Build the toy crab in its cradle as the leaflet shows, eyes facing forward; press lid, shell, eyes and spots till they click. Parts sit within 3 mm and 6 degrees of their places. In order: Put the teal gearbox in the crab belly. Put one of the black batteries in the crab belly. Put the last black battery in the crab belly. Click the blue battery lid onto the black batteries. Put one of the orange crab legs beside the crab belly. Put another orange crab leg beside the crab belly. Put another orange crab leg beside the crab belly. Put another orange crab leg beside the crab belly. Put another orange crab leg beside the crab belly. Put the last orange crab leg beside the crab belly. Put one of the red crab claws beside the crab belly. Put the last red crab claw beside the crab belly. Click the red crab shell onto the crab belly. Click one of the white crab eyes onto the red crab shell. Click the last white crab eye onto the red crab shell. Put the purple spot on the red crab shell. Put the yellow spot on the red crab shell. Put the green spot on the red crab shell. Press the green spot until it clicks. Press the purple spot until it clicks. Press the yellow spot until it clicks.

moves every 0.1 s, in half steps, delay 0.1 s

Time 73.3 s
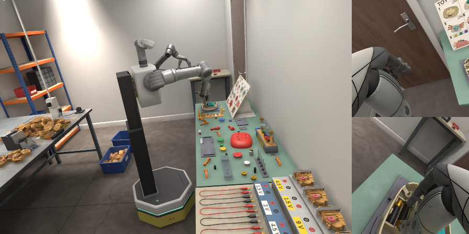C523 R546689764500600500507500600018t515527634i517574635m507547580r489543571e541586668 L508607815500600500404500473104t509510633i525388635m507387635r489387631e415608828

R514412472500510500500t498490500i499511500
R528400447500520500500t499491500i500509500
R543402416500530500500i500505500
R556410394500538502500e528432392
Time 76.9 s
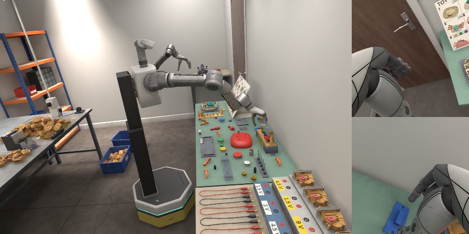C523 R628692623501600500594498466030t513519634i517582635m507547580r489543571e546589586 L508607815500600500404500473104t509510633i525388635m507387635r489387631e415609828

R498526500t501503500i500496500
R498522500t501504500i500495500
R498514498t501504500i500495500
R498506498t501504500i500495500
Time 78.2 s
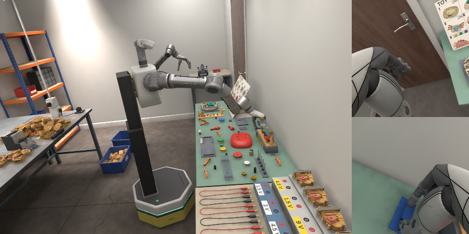C523 R628697623501600500594498466015t515528634i517570635m507547580r489543571e546593587 L508607815500600500404500473104t509510633i525388635m507387635r489387631e415609828

R498488500t501508498i501492498r500500497
R495464505500498500500t501508498m500500497r500500497e502472500
R488432514500494500500t501509498i501492498m500500497r500500497e501450492
R474406539500486500500t501508498m500500497r500500497e496430485
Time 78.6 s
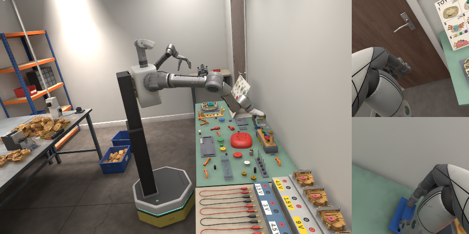C523 R628690624502600500595498467013t515529634i517569635m507548575r489544567e546587586 L508607815500600500404500473104t509510633i525388635m507387635r489387631e415609828

R454396570500474500500t501508498m500500497r500500497e494424489
R441392598500464500500t501508499i501493498m500500497r500501497e493422495
R431392614500456500500t501507499m500500497e495426505
R426404621500454502500t500507499m500500497r500501498e496436511
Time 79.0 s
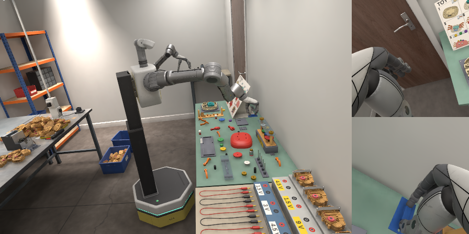C523 R619671639503600500599497486013t515529634i517569635m507548572r489544563e545576583 L508607814500600500404500473104t509510633i525388635m507387635r489387631e415609828

R424426623500452502500e502450524
R424456623500452502500t500507498r500501499e510472537
R424480623500452502500e515486546
R422496624500452502500e519498554
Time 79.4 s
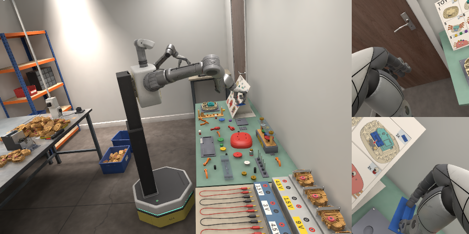C523 R604658665502600500598498519013t515529634i517568635m507548569r489545562e544565587 L508607815500600500404500473104t509510633i525388635m507387635r489387631e415608828

R424498623500454502500e520500562
R426498623502454502500e520506566
R424498623502454502500e519506570
R424498621502454500500e516504578
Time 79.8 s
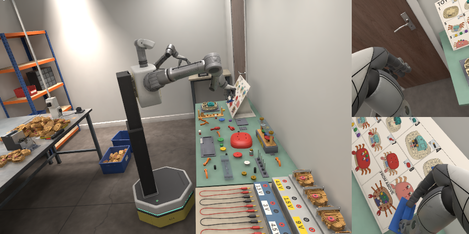C523 R587658693501600501585498553013t515528634i517568635m507548569r489545562e549565602 L508607815500600500404500473104t509510633i525388635m507387635r489387631e415608828

R426498621500452500500e513502585
R426498621500452500500e510500590
R426498621502454502500e505500598
R426498621502454502500
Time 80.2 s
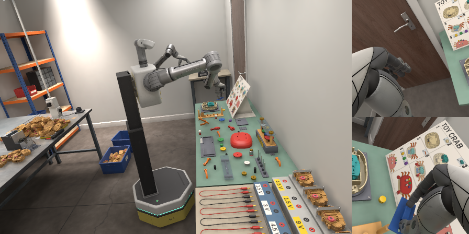C523 R571658719501600500563499578013t515528634i517568635m507548569r489545562e551564620 L508607815500600500404500473104t509510633i525388635m507387635r489387631e415608828

R426500619502454500500
R426514619502454500500
R426536621502454500500e483524622
R430562618502456500500
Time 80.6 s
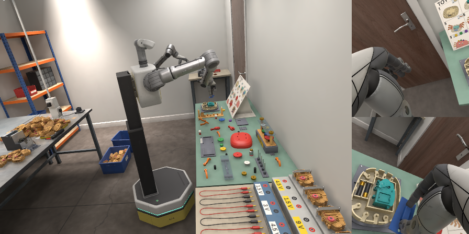C523 R556662744501600501534499594013t515528634i517568635m507548569r489545562e549566643 L508607815500600500404500473104t509510633i525388635m507387635r489387631e415608828

R432584610502458500500
R445594588502466500500
R463588559502478500500
R480566527502490500500
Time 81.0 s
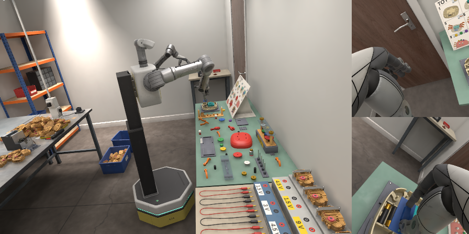C523 R545680763500600501510499600013t515528634i517568635m507548569r489546562e543579664 L508607815500600500404500473104t509510633i525388635m507387635r489387631e415608828

R493540507502496500500
R500516498
hold
hold
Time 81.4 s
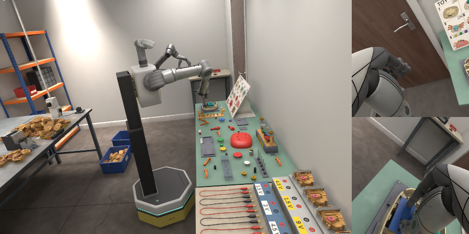C523 R544685764500600501508499600013t515528634i517568635m507548569r489545562e542584666 L508607815500600500404500473104t509510633i525388635m507387635r489387631e415608828

hold
R499500496
R501504496501500506500
R503506495502500512500
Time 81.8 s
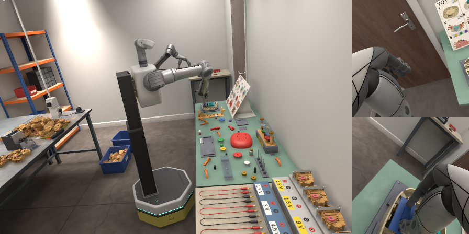C523 R544686764500600501508499600013t515528634i517568635m507548569r489545562e542585666 L508607815500600500404500473104t509510633i525388635m507387635r489387631e415608828

R501506496502500510500
R499508496
R495508497
R495506497
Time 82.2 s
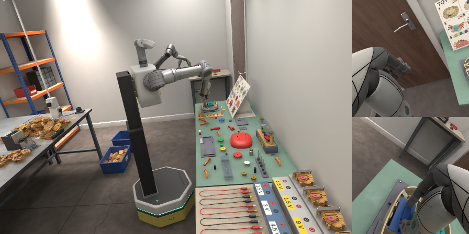C523 R545688764495600502508499600013t515528634i517568635m507548569r489545562e542585667 L508607815500600500404500473104t509510633i525388635m507387635r489387631e415608828

R498504498
R498506498
R497506496
R497506496
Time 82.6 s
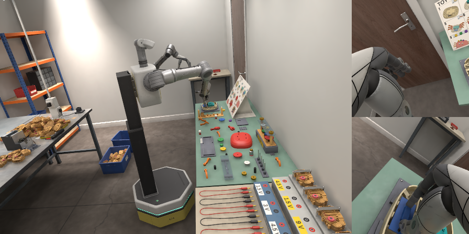C523 R544689764495600502508499600013t515529634i517568635m507548569r489545562e542587667 L508607815500600500404500473104t509510633i525388635m507387635r489387631e415608828

hold
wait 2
R499506496t501512498i501489497
R499514496t502517496i502484495
R499520496t502517496m500501499r500501499
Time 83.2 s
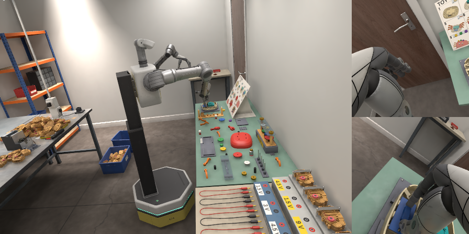C523 R544690764495600502508498600013t515529634i517568635m507548569r489545562e542587667 L508607815500600500404500473104t509510633i525388635m507387635r489387631e415608828

R499526496t502517496
R499530496t501517496
R499532496t501517496
R499534496t501517496
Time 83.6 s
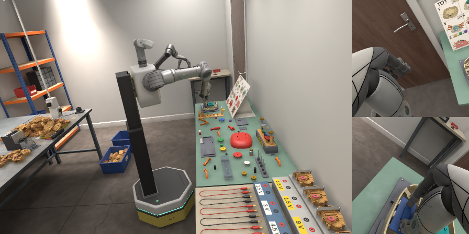C523 R544690764495600502508499600013t515529634i517568635m507549568r489546561e541587668 L508606814500600500404500473104t509510633i525388635m507387635r489387631e415608828

Rt501517496m500500499
Rt501517496
Rt501517496
Rt501517496
Rt501517496
R499532496t501517496
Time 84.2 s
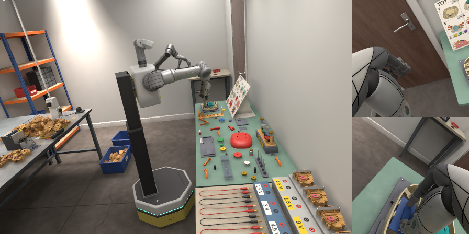C523 R544690764495600501508499600013t515529634i517568635m507549567r489546561e540587669 L508607814500600500404500473104t509510633i525388635m507387635r489387631e415608828

R499522496t501517496
R499512496t501517496
R499502496t501517496
R499494496t501517496
R499492496t501517496
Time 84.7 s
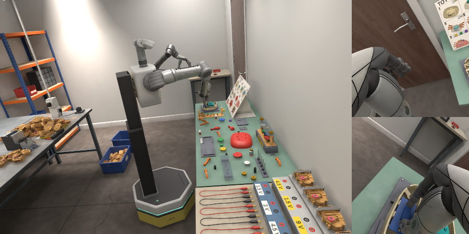C523 R544690764494600501508499600013t515529634i517568635m507549567r489546561e541586668 L508607815500600500404500473104t509510633i525388635m507387635r489387631e415608828

Rt501517496i502484495
Rt501517496
Rt501517496
Rt501512497i502487496
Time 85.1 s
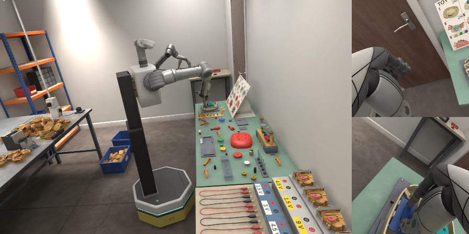C523 R544689764495600502508499600013t515529634i516569635m507549567r489546561e542587667 L508607815500600500404500473104t509510633i525388635m507387635r489387631e415608828

Rt500504499i500496499
R499496496t500499500i500501500
hold
Ri500501500
R498496498t500499500
R498492498t500497500i500503500
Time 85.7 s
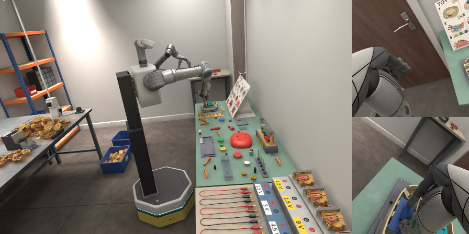C523 R545689764495600502508498600015t515528634i516571636m507549567r489546561e542587667 L508607815500600500404500473104t509510633i525388635m507387635r489387631e415608828

R497482496t499494500i500507500m500499503r500499503
R497470496t499496500m500499506r500498506
R497458496t500498500m500499506r500497507
R497454496m500500507r500499506
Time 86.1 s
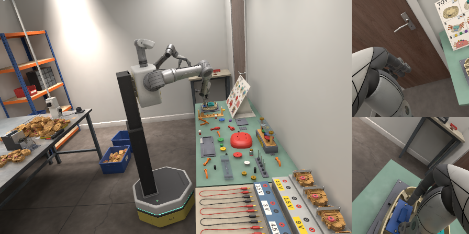C523 R545685764495600502508498600023t514523634i516577636m507547572r489545565e542582666 L508607815500600500404500473104t509510633i525388635m507387635r489387631e415608828

R497462496m500500506r500499504
R495474497m500500505r500500503
R497486496
Rm500500502
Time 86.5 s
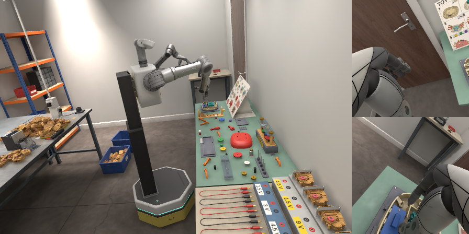C523 R544678764495600502508498600023t514523634i516578636m507547578r489543570e542577666 L508607815500600500404500473104t509510633i525388635m507387635r489387631e415608828

hold
hold
Ri500502500m500500501
Rt499493501i501510502m499501512
Rt497481502i502521502m498514536
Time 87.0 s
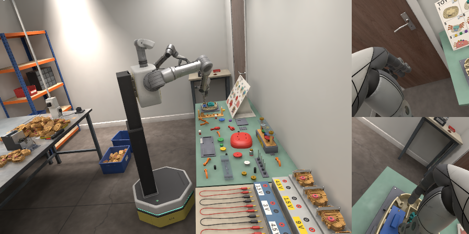C523 R544678764495600502508498600024t514523634i516579636m507547581r489544571e542576666 L508607815500600500404500473104t509510633i525388635m507387635r489387631e415608828

Rt495472500i504525500m498543550
Rt496475497i507522497m499555540
Ri507514497m502550517
Rm502528503
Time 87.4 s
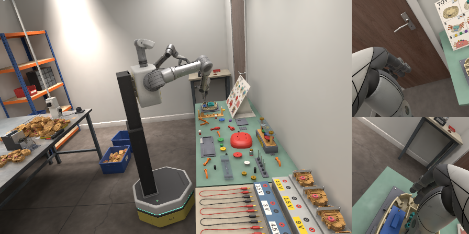C523 R544678764495600502508498600097t509492634i523610635m505601636r489544571e542576666 L508607815500600500404500473104t509510633i525388635m507387635r489387631e415608828

hold
Rt500499500
R499492492500502500500t500502501i500494501m500495500
R498482484500504500500t501506501i500490501m500491500
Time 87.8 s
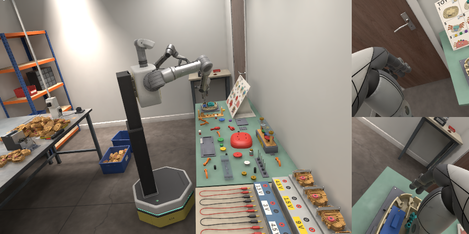C523 R544678764495600502508499600104t509490633i525612635m507612636r489544571e542576666 L508607815500600500404500473104t509510633i525388635m507387635r489387631e415608828

R500478460500512500500t501509501i500488501m500489500
R502484425500522500500t501509500i500490500m500489500e539518411
R505492390500530500500i500490500m500489500e545532375
R507496367500538500500i500490500m500489500e539540360 Le504502499
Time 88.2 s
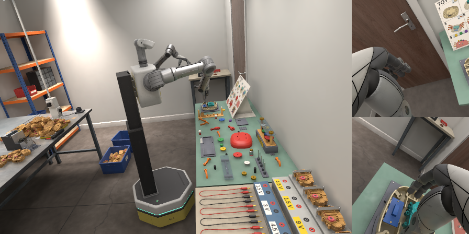C523 R545674754495600502519498598081t510501636i525598636m507598636r489544571e547577655 L508607815500600500404500473104t509510633i525388635m507387635r489387631e415608828

R506498357500542500500t501502499i500490500m500489500e528538358
R506498355500542498500t501506500i500490500m500489500e515528366
R503502354498542498500t501509500i500489500m500489500e504524374
R506502355496542501500t502510500i500495500m500495500e495514379
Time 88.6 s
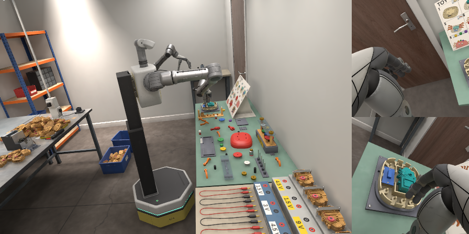C523 R547674722498600504550497587059t511507634i525583636m507582636r489544571e553586619 L508607815500600500404500473104t509510633i525388635m507387635r489387631e415609828

R507502355496542501500t502510500i500495500m500496500e488512383
R507502353496542501500t502510500e477508382
R505504353496542501500t501506500i500498500m500499500e472504385
R505500353498542500500t500504499i500497499m500497499e464496388
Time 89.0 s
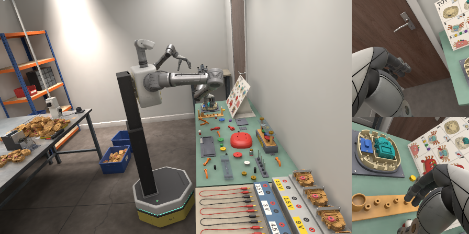C523 R549674693499600504573498568044t513519634i525578636m507579636r489544571e549588593 L508606815500600500404500473104t509510633i525388635m507387635r489387631e415608828

R505506353496542501500t500501500i500500499m500499500e456502387
R507502353496542501500t500503500e451492394
R507506353496542501500t500504500i500499500m500499500e443490398
R507508355496544501500t501510499i500495500m500495499r500500498e440488404
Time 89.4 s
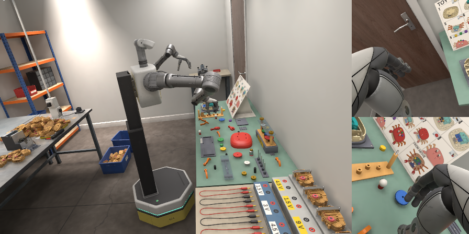C523 R551675663500600503590499543039t514522634i525578635m507577635r489544571e538587570 L508607815500600500404500473104t509510633i525388635m507387635r489387631e415609828

R507524353496544501500t500501500i500501500m500501500r500500501e435496411
R505548353496542501500r500500501e435506421
R507560363498540500500e439512435
R505560378498536500500e449508449
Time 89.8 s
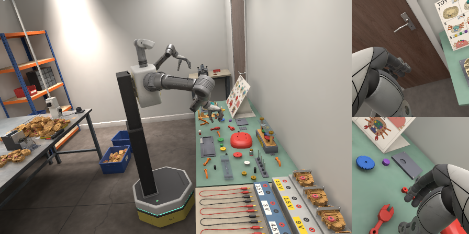C523 R552681637500600501598500518038t514524634i525578635m507578635r489544571e527586556 L508607815500600500404500473104t509510633i525388635m507387635r489387631e415609828

R505544406498528500500
R503524443498518500500
R500504476
R499500492
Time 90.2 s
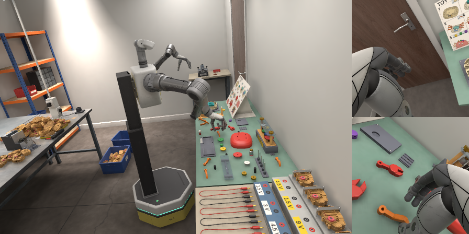C523 R553689621500600501600500501039t514523634i525578635m507578635r489544572e519588548 L508607814500600500404500473104t509510633i525388635m507387635r489387631e415609828

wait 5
R498498500
hold
hold
R498500500
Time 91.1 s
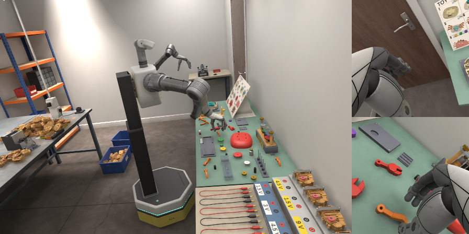C523 R553689621500600501600500501039t514523634i525578635m507578635r489544572e519588548 L508607814500600500404500473104t509510633i525388635m507387635r489387631e415609828

hold
Rt500502500m500498500
R498504500t501505500i500497500m500495500
R498510500
R500516500500498500500t501504500i500497500m500495500
R500522500t501503500i500497500m500495500
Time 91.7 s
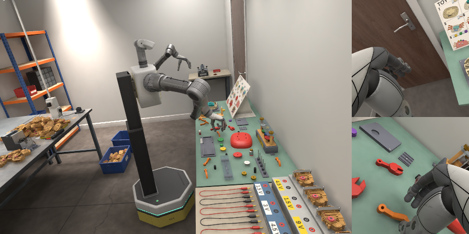C523 R553690621500600500600500501031t515528634i525576635m506574635r489544572e519589548 L508607815500600500404500473104t509510633i525388635m507387635r489387631e415609828

R500524498t500503500i500497500m500495500
R500524498t500503501i500497501m500495500
R498518498t500503501i500497501m500495500
R498512500t501504500i500496500m500495500
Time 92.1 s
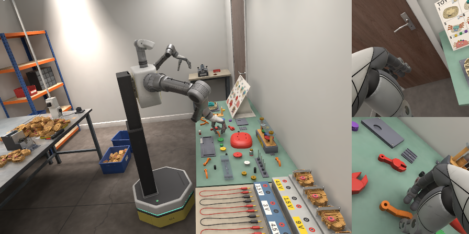C523 R553695621500600500600500502023t515531635i525573636m506567635r489544572e520593549 L508607814500600500404500473104t509510633i525388635m507387635r489387631e415609828

Rt501506500i500494500m500495500
Rt501506500i500494500m500495500
Rt501505500i500494500m500495500
R498500498t501506500i500494500m500494500
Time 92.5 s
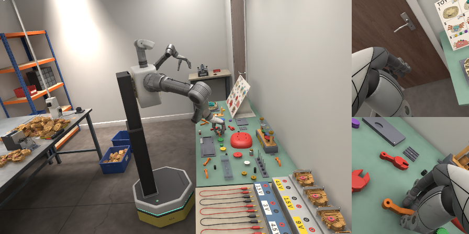C523 R553696621500600500600500502011t516537635i525566636m506562636r489544572e520593549 L508607815500600500404500473104t509510633i525388635m507387635r489387631e415609828

Rt500501499i500494499m500500499
R498500498i500494499
Rt501509498i500497499m500495498r500500499
Rt502517495i499496498m500491497r500500497
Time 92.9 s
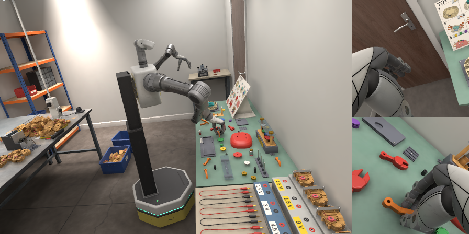C523 R553696621500600500600500502009t516536635i526561636m507561635r489544572e520593549 L508607815500600500404500473104t509510633i525388635m507387635r489387631e415609828

R498498498t503522493i498494497m499489496
R498490498t502520493i498492497r500500497
R498478500t502519493r500500497
R500454510t502519493r500500497e505472503
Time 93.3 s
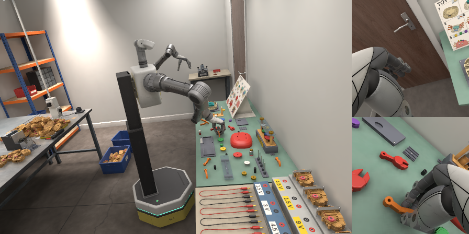C523 R553695621500600500600500502006t517539635i525562635m506560636r489544568e520592549 L508607814500600500404500473104t509510633i525388635m507387635r489387631e415609828

R498434525498502500500t502519494r500500497e511464508
R495430559498506500500t502518494r500501497e538478535
R492442592496508499500t502518494r500501497
R492466619494510499500t502519494m500489495r500501497
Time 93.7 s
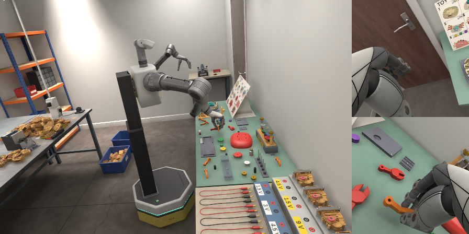C523 R553685626500600500600500500006t517539635i525562636m506560636r489544564e522587551 L508606814500600500404500473104t509510633i525388635m507387635r489387631e415609828

R493484633494512499500t502519494r500501497e598544630
R490496639494514499500t502519494e593550653
R490498641494514499500t502519493r500501499e578546662
R488498640496514499500t501518493m499489494r500501499e560540663
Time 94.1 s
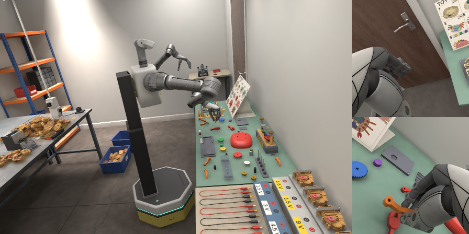C523 R552680656500600496599499490006t517539635i525562636m507560636r489545561e544598584 L508607815500600500404500473104t509510633i525388635m507387635r489387631e415609828

R490498639496514499500t501518493e542538663
R490498639494512501500t501518493e527532660
R492496639494512501500t501519494e512528656
R491498637496512501500t501519494e502512654
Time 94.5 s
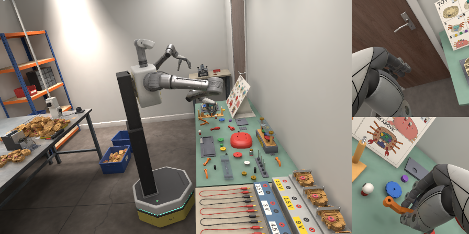C523 R550680685499600491598499481006t517539635i525562636m506560636r489546560e551605617 L508607815500600500404500473104t509510633i525388635m507387635r489387631e415609828

R491498637498514498500t501519494e493488659
R491498637496514499500t501519493e481466665
R491496635496514499500t501519493e468470657
R492496629498512498500t501519493e455492641
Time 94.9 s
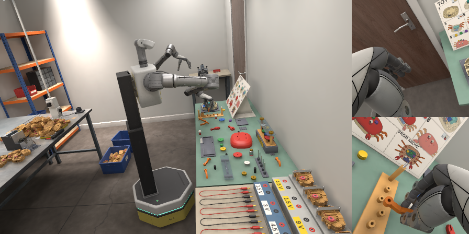C523 R548680713498599487596498471006t517539635i525562636m506560636r489546560e547601651 L508607815500600500404500473104t509510633i525388635m507387635r489387631e415609828

R492498619498510500500t501518493e448510620
R494504590500508500500t501518494e453516588
R497514555500506500500t501518494e463518561
R500520524t501519494
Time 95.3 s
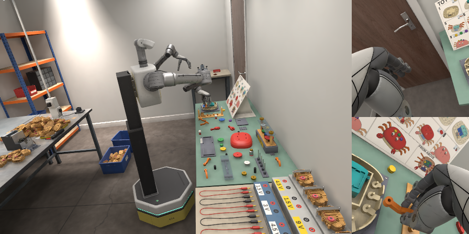C523 R546681736497599485593497464006t517539635i525562635m506559636r489546560e538603670 L508607815500600500404500473104t509510633i525388635m507387635r489387631e415609828

R501520506t501519493
Rt501519493
R499504496t501519493
Rt501518493
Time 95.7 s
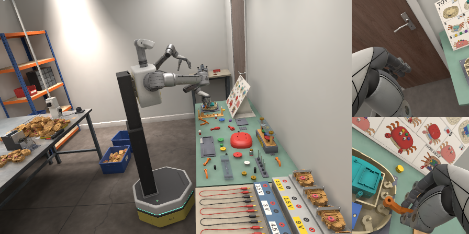C523 R547685738497599485593497463006t517539635i525562635m506559636r489546560e536605671 L508607815500600500404500473104t509510633i525388635m507387635r489387631e415609828

Rt501518493
Rt501518493
Rt501518494
R499496494t501518494
